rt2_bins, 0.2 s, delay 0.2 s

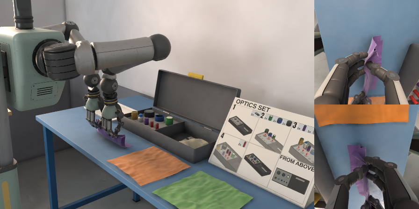R 391 -76 68, 10 -1 -99, -99 5 -10, 0, tips 0 -6 143, 23 3 144, 0 11 147, -23 3 144. L 399 67 67, 11 -1 -99, 99 -5 11, 1, tips 0 7 143, 23 -6 145, 0 -12 147, -23 -6 145. Base. Camera -431 -1202 647, 66 69 -30, 72 -69 2

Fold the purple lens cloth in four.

0 119 128 120 127 122 128 255 128 128 128 128 128 128 128 128 128 128 128 128 119 129 121 129 122 128 254 128 128 128 128 128 128 128 128 128 128 128 128 128 128 128
